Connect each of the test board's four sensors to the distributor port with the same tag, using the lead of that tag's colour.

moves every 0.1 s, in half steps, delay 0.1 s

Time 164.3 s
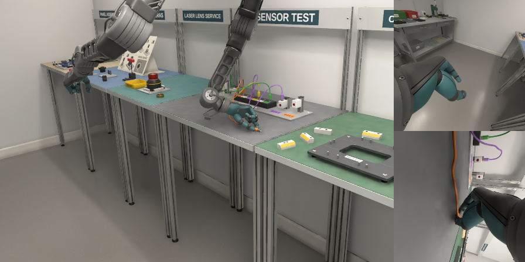C520 R549637620551559437578499563000t516539622i516561624m507544567r490540559e547542674 L382589624514579560599495484015t515474624i515432625m507456575r490460566e450526520

Ri503481493m500500497
Rt502512496m500501498r500501498
Ri504480493m500501498r500501499
hold
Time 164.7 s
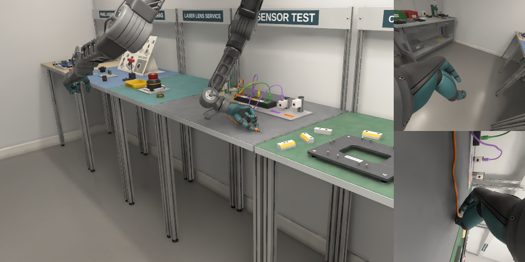C520 R549637620551559437578499563000t515539622i516561624m507544564r490541557e547542674 L382589624514579560599495484015t515474624i515432625m507456575r490460566e449526520

Rt502514495i504479493r500502499
hold
hold
Rt501516494i502478491
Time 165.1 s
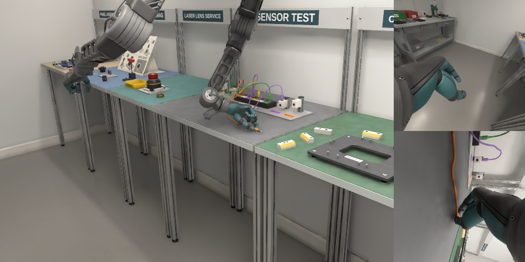C520 R549637620551559437578499563000t516539622i517561625m507545563r490543556e547542674 L382589624514579560599495484015t515474624i515432625m507456575r490460566e450526520

hold
hold
hold
R497500497t503521491i505474489
R499480496i505473488
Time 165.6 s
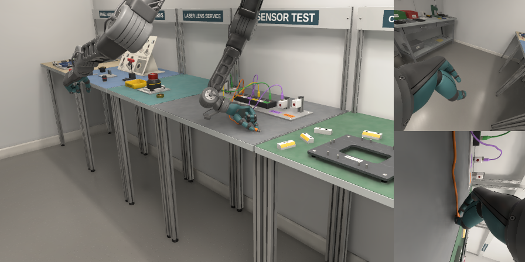C520 R548637620551559437578499563000t515539622i515560625m507545563r490543556e547542674 L382589624514579560599495484015t515474624i515432625m507456575r490460566e450526520

R499454496t503522490
R501422502503502503500t502516494i503481493
R503400503506504505500t502518493i503479492
R513398509511510509500t502521491i503477490
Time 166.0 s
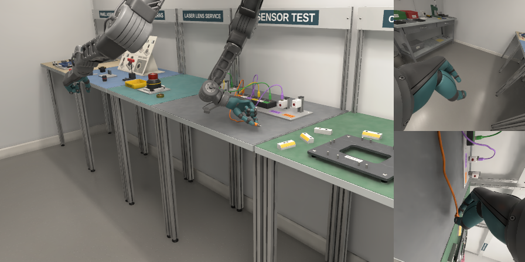C520 R548628619550560438578500562000t516538623i517559625m507545563r490543556e549540682 L382589624514579560599495484015t515474624i515432625m507456575r490460566e449526520

R523406516519516515500t503524489i503474488
R539420526528520519500t505524489
R549434532535524521500t508525489i502474487
R559454537537526520500i505474488
